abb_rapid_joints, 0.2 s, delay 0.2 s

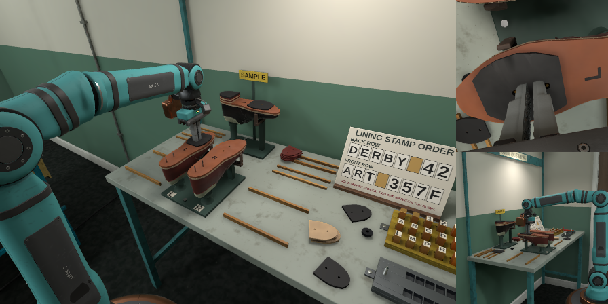R joints 6 -3 103 0 80 -81, 618 -55 162, 1 0 -100, -97 25 -1, 6. Camera -123 -499 611, 78 34 -52, 36 -93 -7
MoveAbsJ [5.7,-3.5,103.4,0.2,79.5,-81.5], vmax, fine, tool0;
g_MoveTo 5.6;

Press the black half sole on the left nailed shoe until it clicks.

MoveAbsJ [5.7,-3.1,104.6,0.1,78.3,-81.4], vmax, fine, tool0;
g_MoveTo 7.8;
